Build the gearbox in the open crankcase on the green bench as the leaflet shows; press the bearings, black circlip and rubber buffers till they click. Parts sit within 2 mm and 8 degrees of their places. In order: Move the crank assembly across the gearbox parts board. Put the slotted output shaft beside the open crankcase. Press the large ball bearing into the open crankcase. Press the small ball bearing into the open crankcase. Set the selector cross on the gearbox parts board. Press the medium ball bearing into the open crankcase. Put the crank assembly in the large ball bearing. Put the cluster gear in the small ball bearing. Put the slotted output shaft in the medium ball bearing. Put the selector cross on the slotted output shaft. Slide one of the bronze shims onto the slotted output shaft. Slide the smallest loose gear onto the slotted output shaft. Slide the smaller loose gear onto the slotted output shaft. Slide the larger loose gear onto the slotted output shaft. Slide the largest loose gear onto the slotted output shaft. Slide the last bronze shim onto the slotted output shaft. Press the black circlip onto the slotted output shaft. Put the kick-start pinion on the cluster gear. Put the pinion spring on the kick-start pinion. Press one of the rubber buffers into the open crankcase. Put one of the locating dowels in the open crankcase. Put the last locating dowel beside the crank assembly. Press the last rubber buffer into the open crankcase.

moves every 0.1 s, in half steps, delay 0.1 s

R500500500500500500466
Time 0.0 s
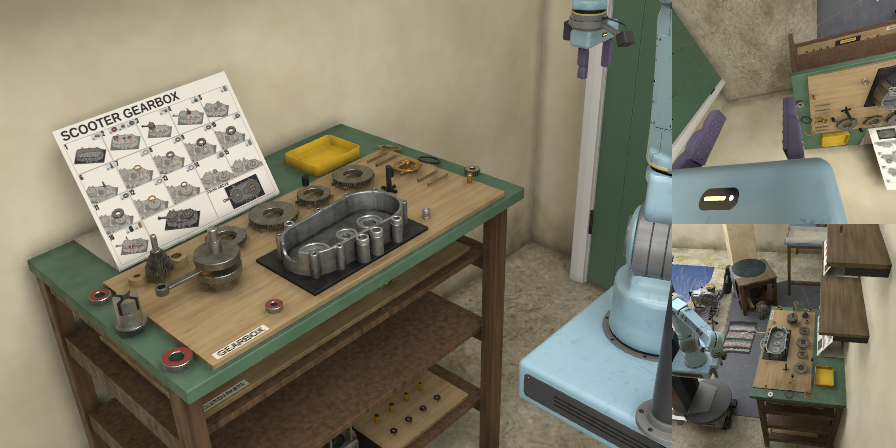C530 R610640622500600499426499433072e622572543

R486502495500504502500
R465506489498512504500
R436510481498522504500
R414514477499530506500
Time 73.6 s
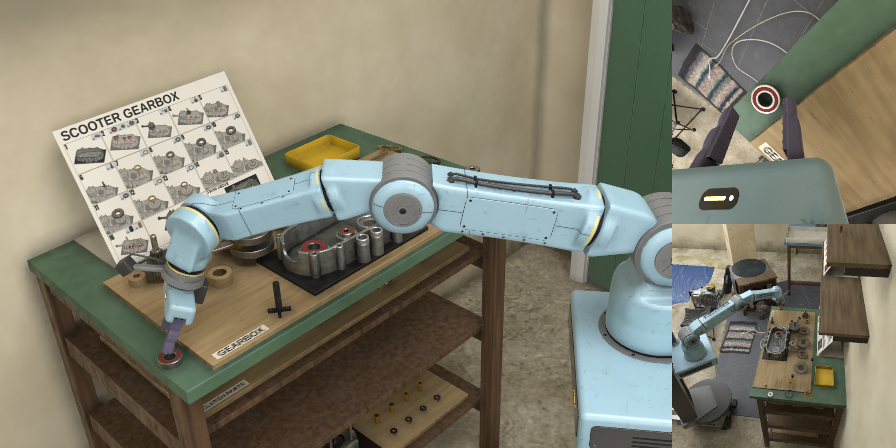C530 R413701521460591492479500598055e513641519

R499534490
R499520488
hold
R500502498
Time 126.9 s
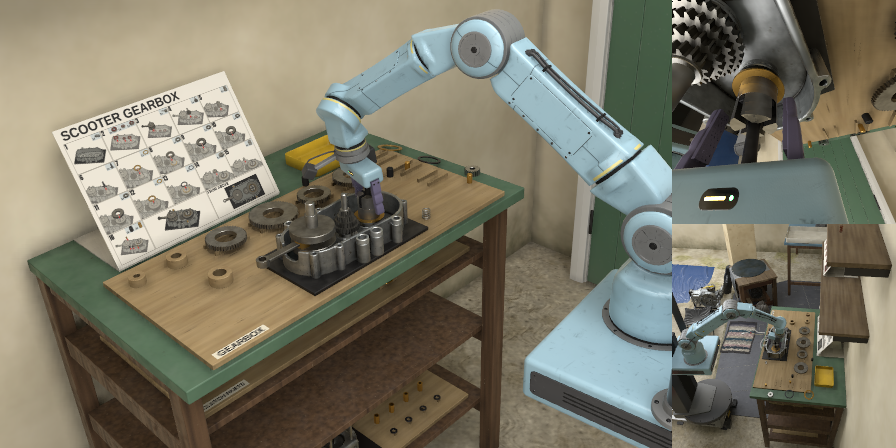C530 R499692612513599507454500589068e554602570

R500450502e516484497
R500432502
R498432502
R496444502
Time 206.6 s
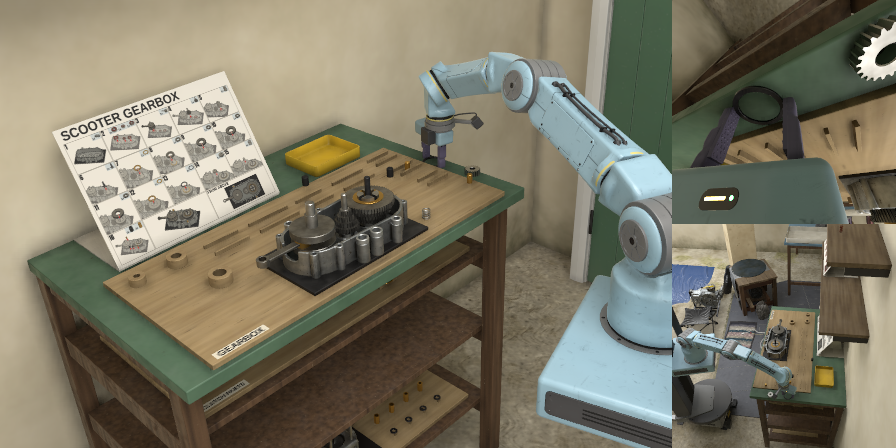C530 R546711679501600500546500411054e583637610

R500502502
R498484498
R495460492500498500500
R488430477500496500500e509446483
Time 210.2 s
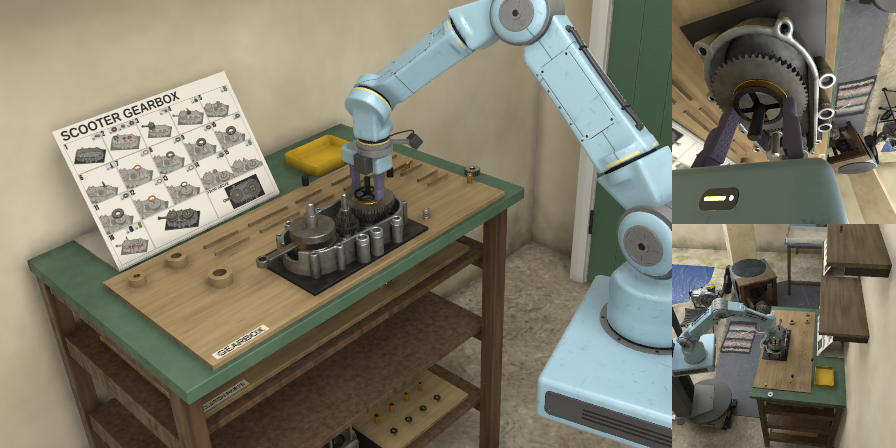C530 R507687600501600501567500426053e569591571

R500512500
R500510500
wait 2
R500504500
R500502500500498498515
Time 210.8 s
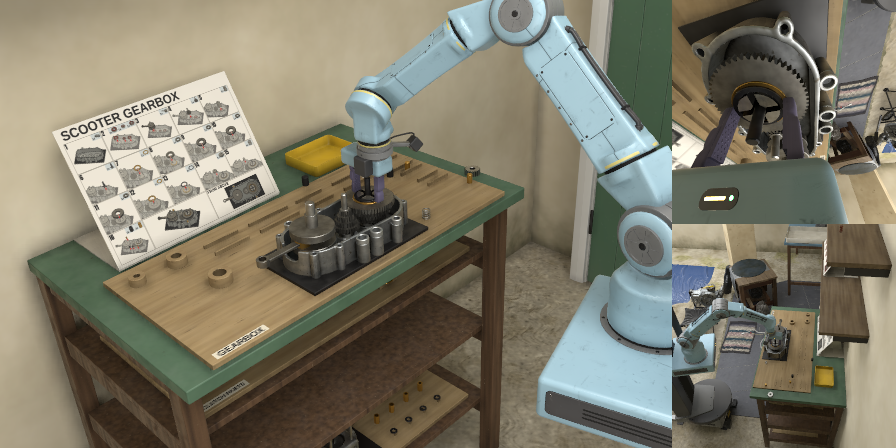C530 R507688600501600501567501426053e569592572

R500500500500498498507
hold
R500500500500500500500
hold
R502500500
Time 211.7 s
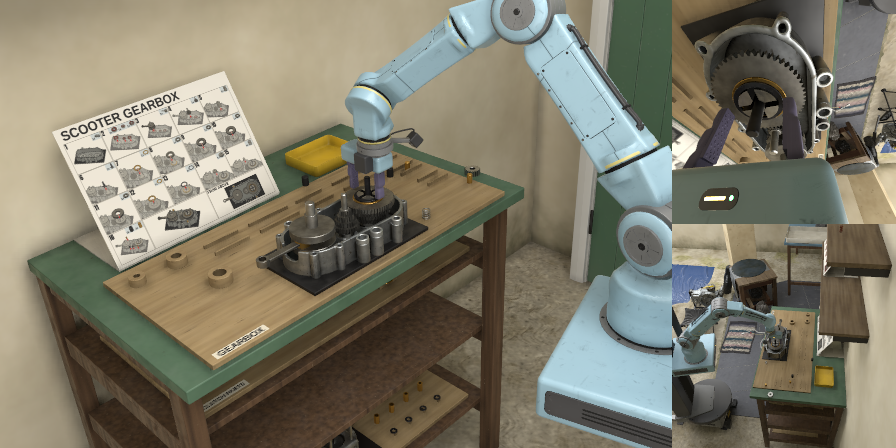C530 R507684600501600501568500426060e570590571

R502444502
R513464513
R526490526500500500487
R544514546
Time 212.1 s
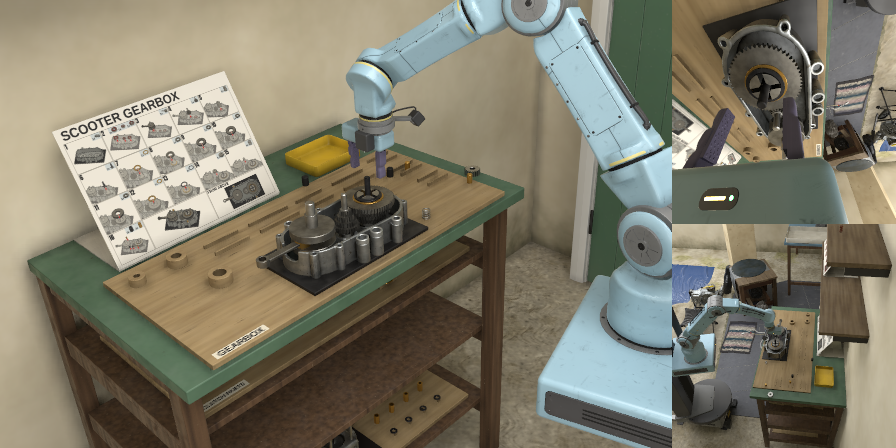C530 R508675600501600502568500426060e573586568

R559526561
R570532572
R573534574
R575534578
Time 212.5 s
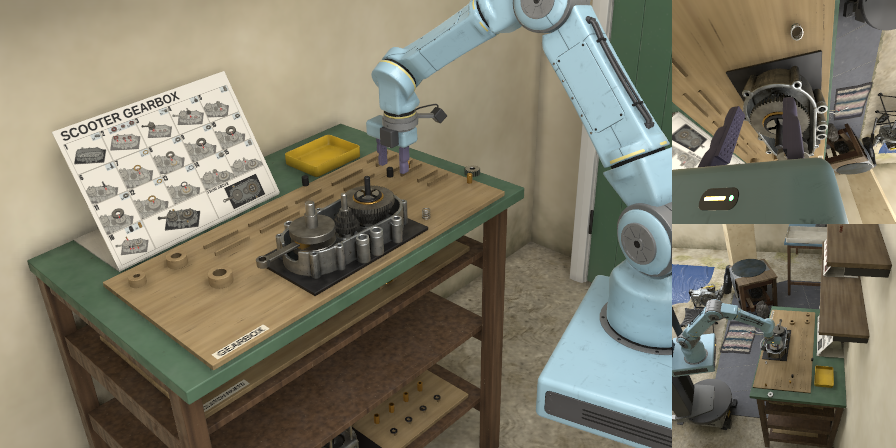C530 R522680615501600501568500426047e579587573

R575534578
R575536578
R575534576
R575534576
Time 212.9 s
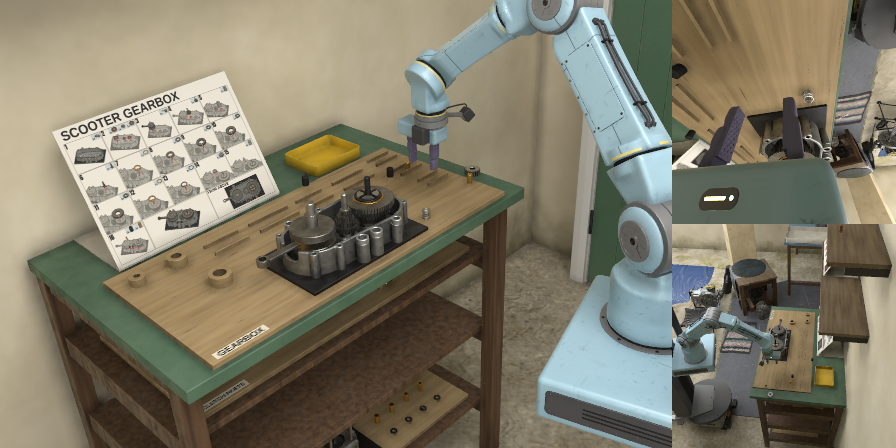C530 R539688632501600501568500426047e587592583

R575534576500500502500
R575536578
R573534576
R566530569
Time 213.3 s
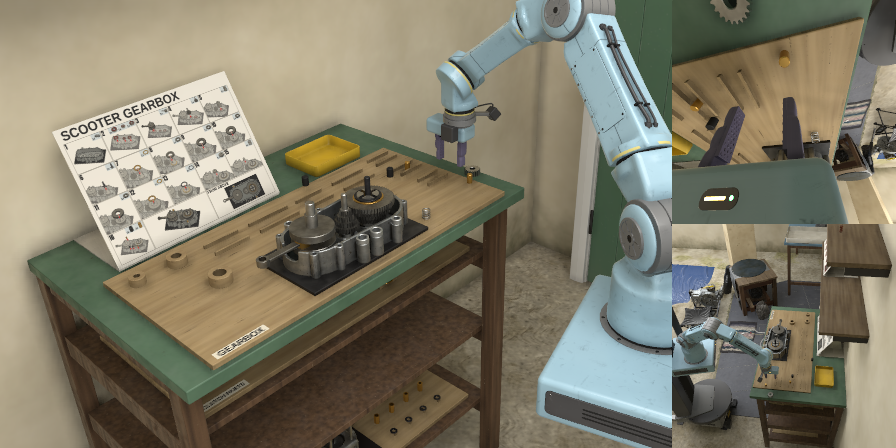C530 R555696649500600501568500426047e595599592

R559526557
R544520542500500500500
R526512528
R513506513
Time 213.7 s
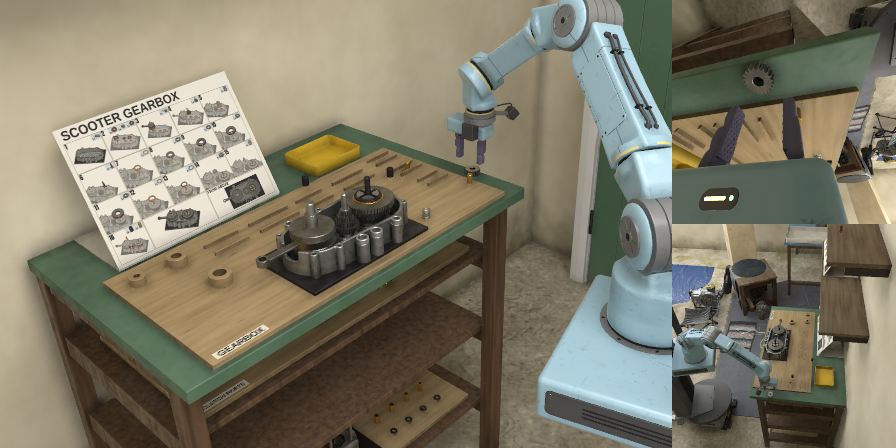C530 R566700659500600500568500426047e602606599

hold
R498498500
hold
R500504502
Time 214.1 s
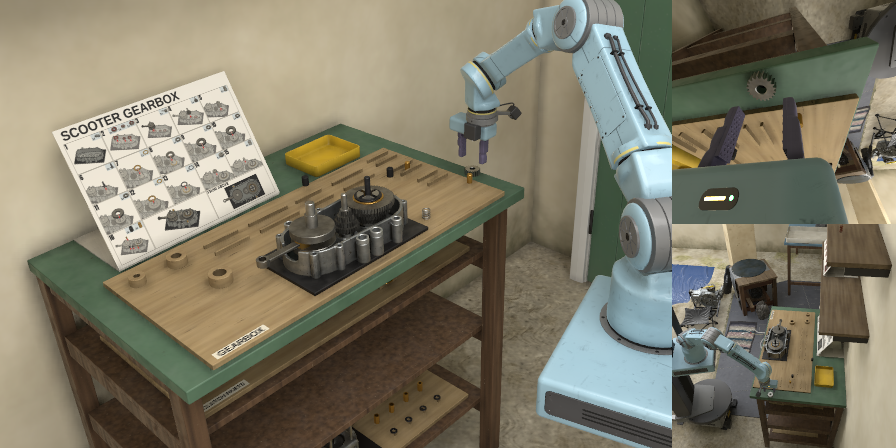C530 R567701661500600500568500426047e602607600

R501522506
R499540512
R495542512
R491532511
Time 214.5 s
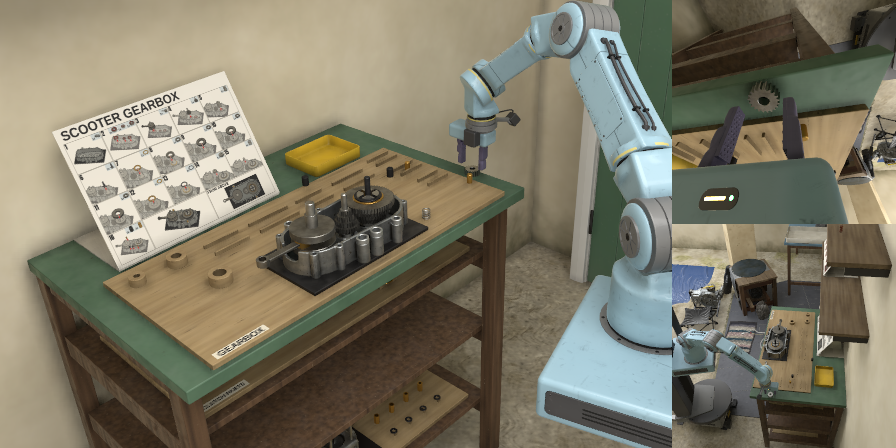C530 R567706662500600500568500426047e602610602

R495518506
hold
hold
R500498500500502500478
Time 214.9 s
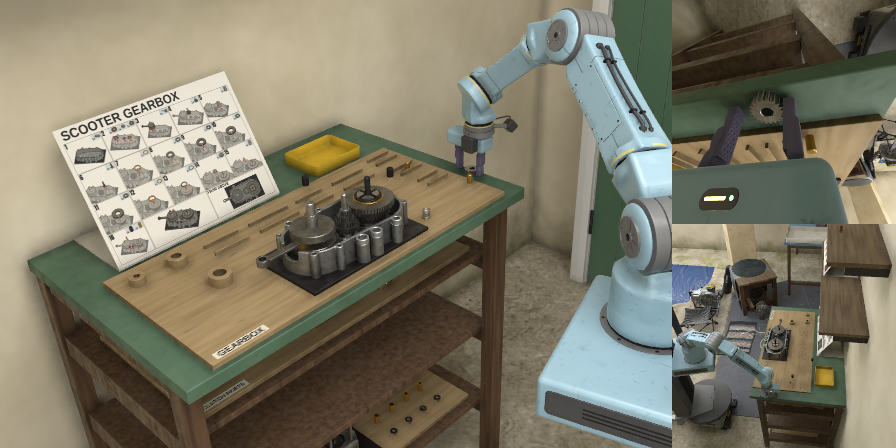C530 R566710664500600500568500426047e601614604

hold
hold
hold
hold
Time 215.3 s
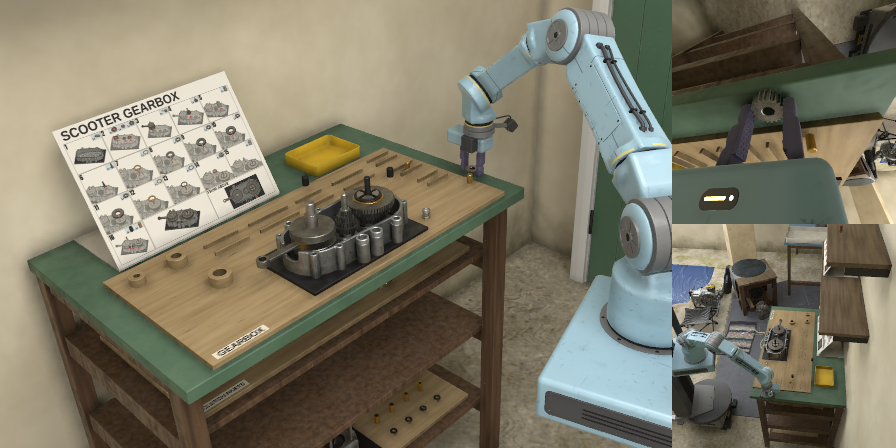C530 R566710664500600500567500426033e601614604

hold
R498498498
R496480494500498500490
R489456491
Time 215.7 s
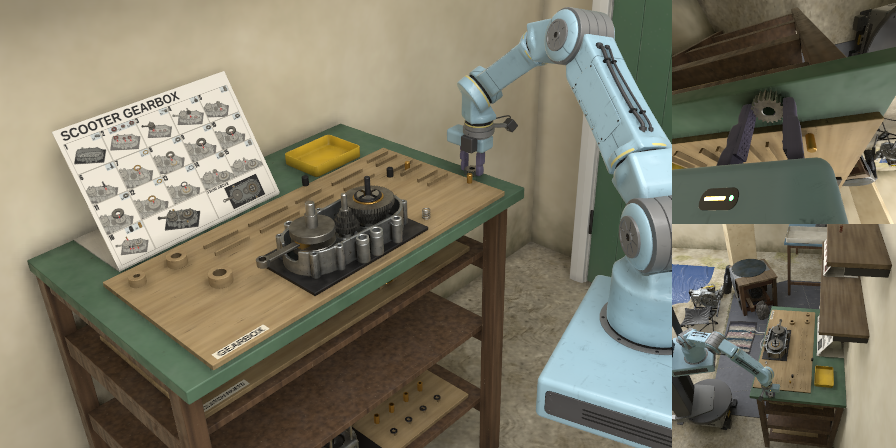C530 R566709663500600500567500426032e601614604

R478432478
R467416467e495450464
R463406461
R460406459
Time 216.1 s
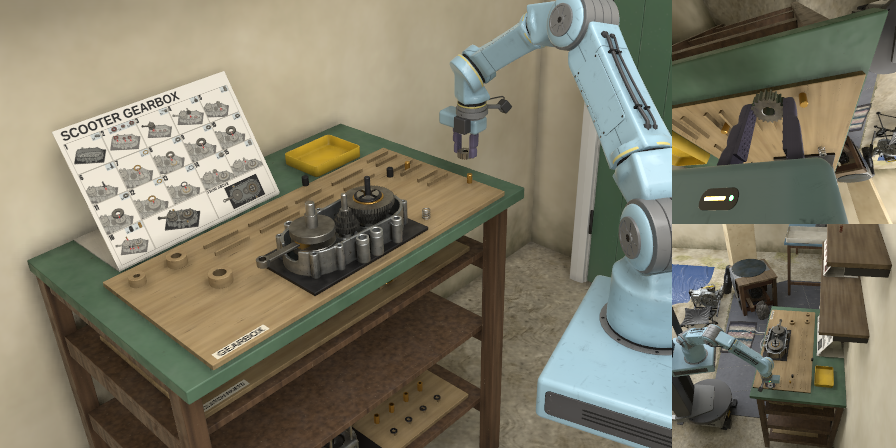C530 R561694658500600501568500426032e600605598

R454406456498500500500
R452412452
R445422445
R438434437
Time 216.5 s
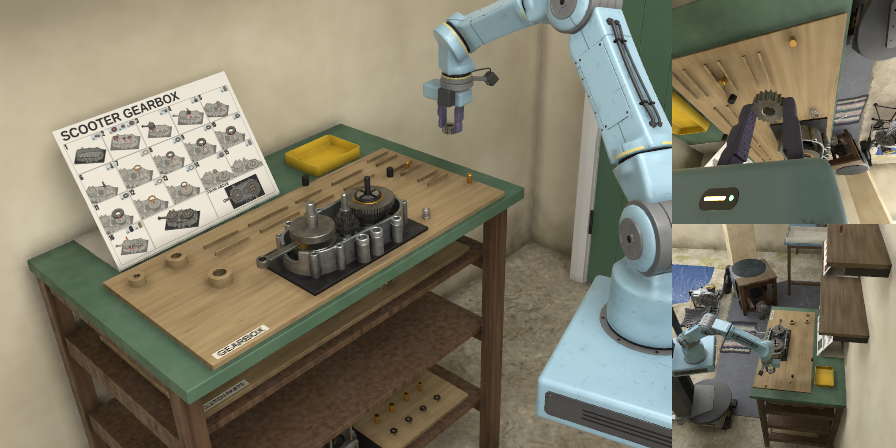C530 R551674648500600500568500426032e597594588

R430450432
R425466426
R421484422
R421494422
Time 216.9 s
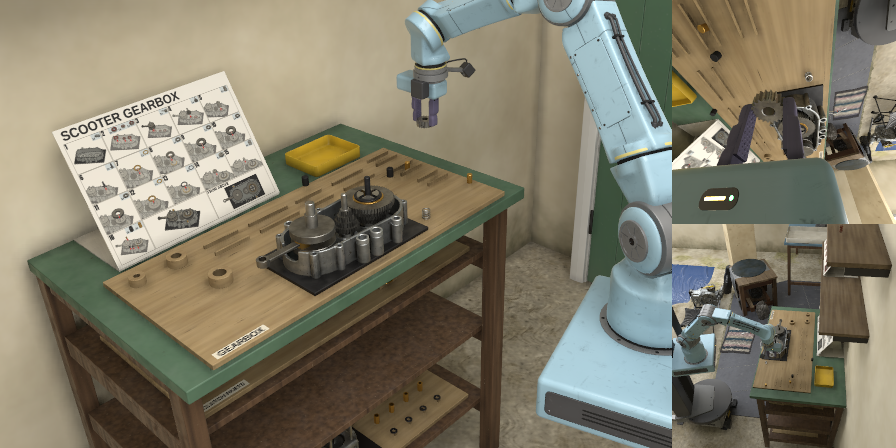C530 R535664633500600500568500426032e590587578

R421502422
R421504420498500500500
R421512418
R421520420
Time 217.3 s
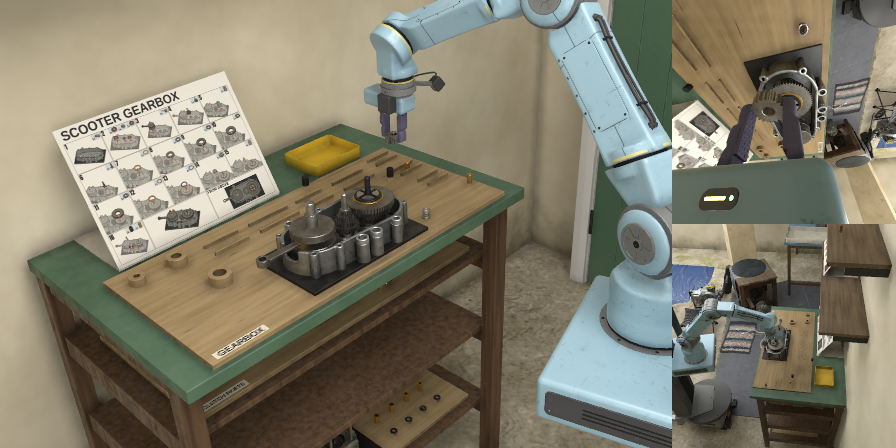C530 R518665615500600499567499426032e582586572

R423528424
R425532426500500500500
R436534435
R445532445e459520495
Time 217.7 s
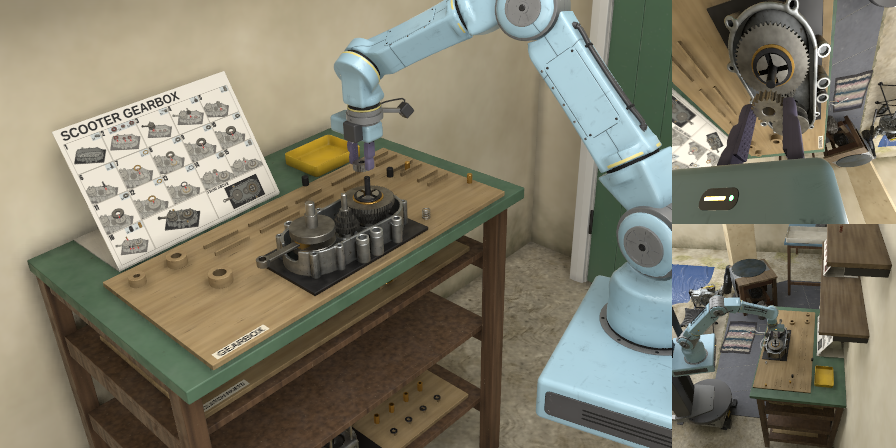C530 R501671599501600499567499426032e571588568

R459526461
R474516474
R489508487
hold
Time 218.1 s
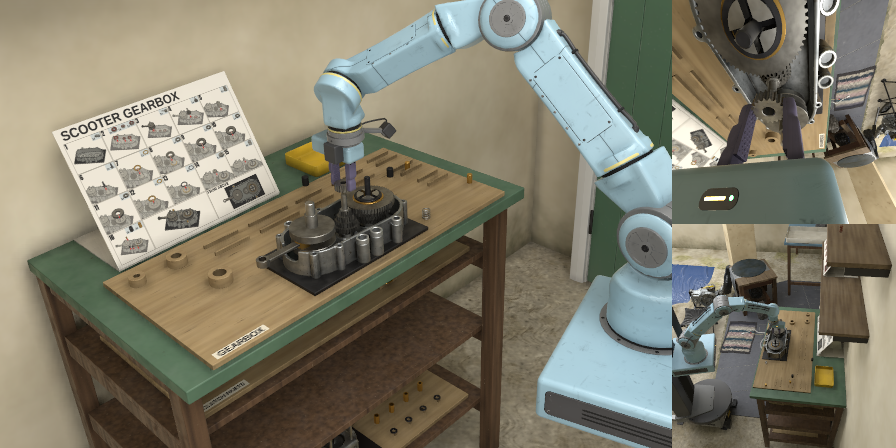C530 R493676591501600500567499426032e564592567

hold
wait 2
R500504502
R500508502
R500510502
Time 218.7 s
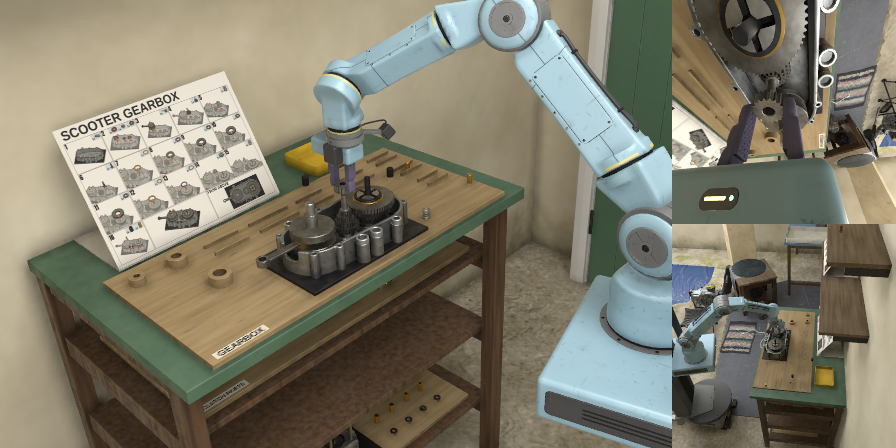C530 R493676591501600500568499426032e563592567

R500510500
R500512500
R500512500
R500510500
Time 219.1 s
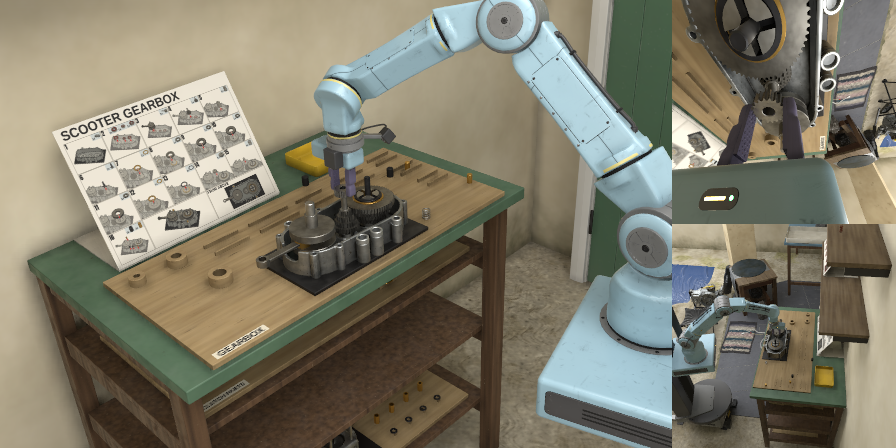C530 R493679591501600499568499426032e563593567

R500510500
R500510500
R500510500
R500510500
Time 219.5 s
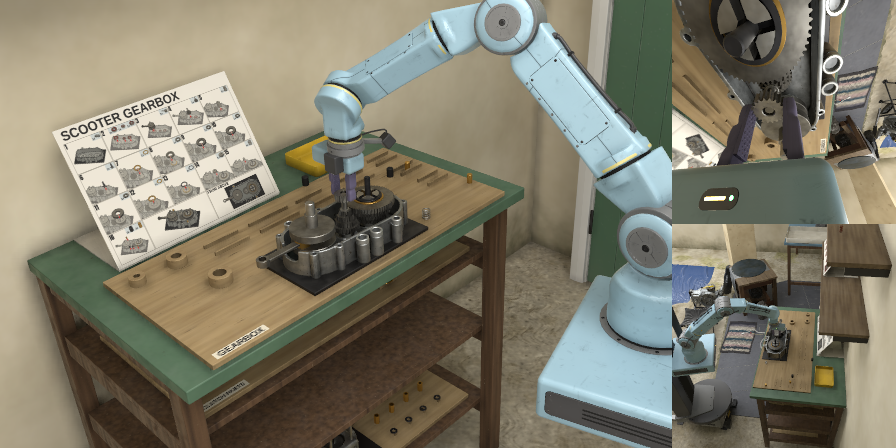C530 R493681591501600500567499426032e562594568

R500510500
R500510500
R500510500
R500510500
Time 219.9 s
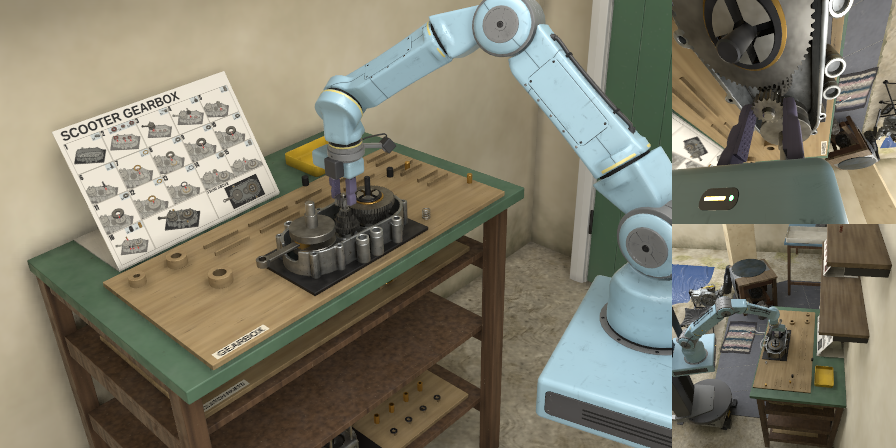C530 R493683591501600500568499426032e562594568

R500510500
R500510500
R500510500
hold
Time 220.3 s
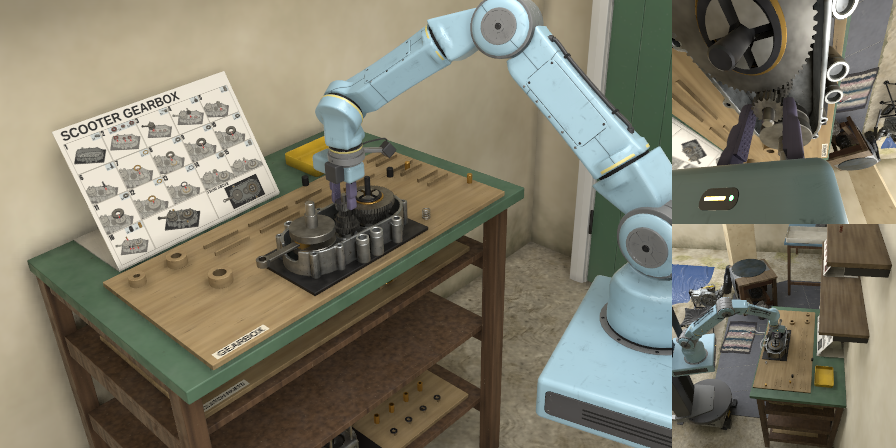C530 R493686591501600500568499426032e561595569

hold
hold
R500500500498500500515
R500500500498500500508
hold
